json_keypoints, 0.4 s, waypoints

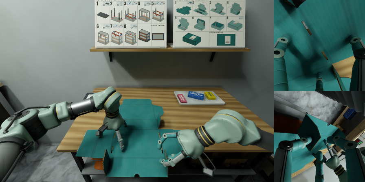R 366 -106 83, 6 68 -73, -4 73 68, 44, tips 0 -31 147, 25 15 147, -25 15 147. L 505 106 14, 0 0 -100, 0 100 0, 142, tips 0 82 147, 71 -41 146, -71 -41 147. Base. Head 0 31. Camera 113 -2 520, 86 0 -52, 0 -100 0
{"right": {"points": [359.7, -187.4, 171.1, 367.9, -128.9, 61.8, 365.1, -82.3, 105.1], "thumb": [0.0, -30.6, 146.9], "index": [25.4, 14.7, 146.5], "middle": [-25.5, 15.1, 146.5]}, "left": {"points": [504.2, 105.9, 134.5, 504.8, 186.9, 14.4, 504.2, 24.8, 14.5], "thumb": [0.0, 81.8, 146.5], "index": [71.2, -40.8, 146.3], "middle": [-71.0, -40.8, 146.8]}, "base": [0.0, 0.0, 0.000], "head": [-0.002, 0.540]}

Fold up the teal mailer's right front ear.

{"right": {"points": [360.4, -134.7, 142.7, 368.5, -75.8, 33.8, 365.8, -29.7, 76.8], "thumb": [0.0, -30.0, 146.4], "index": [25.6, 14.9, 146.6], "middle": [-25.7, 15.3, 146.6]}, "left": {"points": [503.7, 105.9, 126.3, 504.7, 182.6, 6.3, 503.6, 29.2, 6.3], "thumb": [0.0, 75.0, 149.3], "index": [63.3, -36.7, 149.3], "middle": [-67.0, -40.8, 147.8]}, "head": [0.001, 0.543]}
